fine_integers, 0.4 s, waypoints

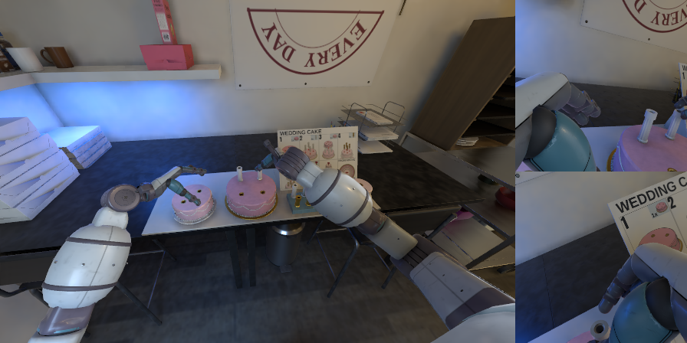R 786 -245 1028, 55 48 -68, 65 -76 -1, 23, tips 21 28 153, 22 88 154, 8 54 91. L 754 33 1006, -2 -78 -63, -93 25 -28, 119, tips 21 14 152, 30 -130 154, 6 -130 154. Base. Head -18 37. Camera 190 -27 1473, 75 -25 -61, -32 -95 0
78649,-24453,102751,-24847,-9203,-10742,2254,2108,2805,15299,2221,8788,15431,827,5410,9132,75370,3333,100557,13600,-20460,9635,11900,2140,1352,15194,2992,-12963,15359,580,-13013,15447,0,0,0,-3212,6520

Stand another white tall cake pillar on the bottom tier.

68400,-34802,103970,-24892,-9139,-10679,2649,2115,2511,15299,2164,9003,15430,842,5398,9247,75340,3350,100572,13605,-20464,9629,11900,2134,1348,15194,2995,-12955,15362,580,-13005,15449,7,-10,0,-3198,6520
